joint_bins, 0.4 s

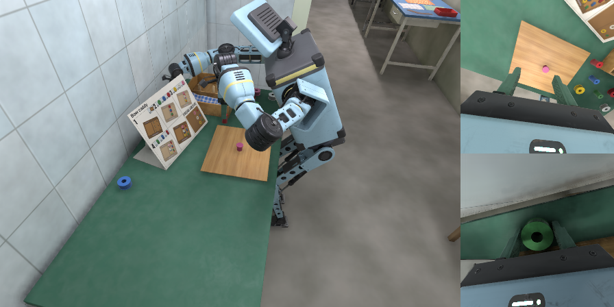R joints 117 11 -108 39 99 -70 38, 711 -182 14, 13 -1 -99, -18 -98 -2, 60. L joints 139 62 -77 122 115 -110 66, 382 286 283, 0 1 -100, 1 -100 -1, 65. Torso joints 374. Base. Camera 335 1215 912, 1 -73 -68, -100 -4 3

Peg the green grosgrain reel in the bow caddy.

130 129 128 130 128 127 129 118 128 128 128 128 128 128 128 150 128 128 128 128
